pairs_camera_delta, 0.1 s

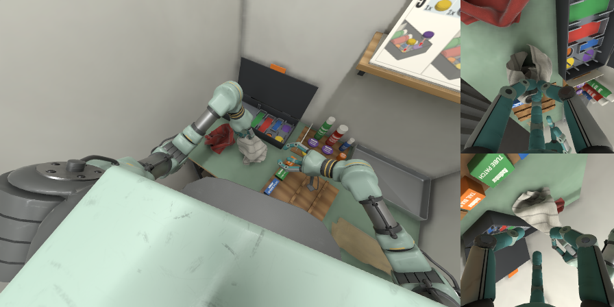R 223 12 640, -58 -22 79, -70 -35 -62, 49, tips 0 -33 147, 28 16 146, -28 16 147. L 80 -83 704, 36 42 83, 32 -90 31, 2, tips 0 7 148, 8 -5 148, -8 -6 149. Base. Head 22 60. Camera 1526, 0 -50 -87

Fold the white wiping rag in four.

R: position x=+0 y=+0 z=+0 grip=+1 thumb thumb_x=+0 thumb_y=+0 thumb_z=+0 index index_x=+0 index_y=+0 index_z=+0 middle middle_x=+0 middle_y=+0 middle_z=+0 | L: position x=+5 y=-14 z=-31 rotation rx=+2.0 ry=+2.1 rz=-2.3 grip=+42 thumb thumb_x=+0 thumb_y=-30 thumb_z=-21 index index_x=-37 index_y=+21 index_z=-34 middle middle_x=+37 middle_y=+23 middle_z=-35 | base forward=+0 left=+0 turn_left=+0.0
